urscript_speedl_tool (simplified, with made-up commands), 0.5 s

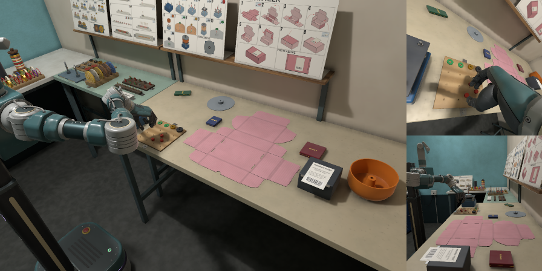R -334 747 1107, 0 100 0, 88 0 47, 26, tips 15 26 124, 23 67 126, 7 68 125, -10 40 66, -22 39 59. Base. Camera 834, -6 60 80, 100 9 0

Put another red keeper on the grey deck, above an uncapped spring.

speedl(in_tool([-0.030, 0.016, 0.062, 0.00, 0.00, 0.00]), a=5)
rq_move(185)
set_thumb([0.000, 0.000, 0.000])
set_index([0.000, 0.000, 0.000])
set_middle([0.000, 0.000, 0.000])
set_ring([0.000, 0.000, 0.000])
set_little([0.000, 0.000, 0.000])
set_base([0.000, 0.000, 0.000])
